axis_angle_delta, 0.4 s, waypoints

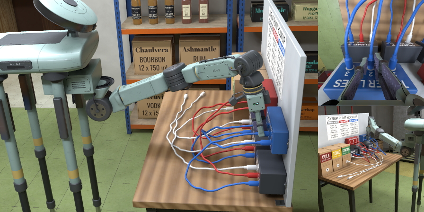R 836 -311 209, 20 -2 -98, 8 100 0, 17. Base. Camera 581 -1541 889, -6 90 -42, 100 5 -5

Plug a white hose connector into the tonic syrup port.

position: 0.0 0.0 0.0; rotation: 0.09 0.30 0.95 0.5; gripper: 3.0
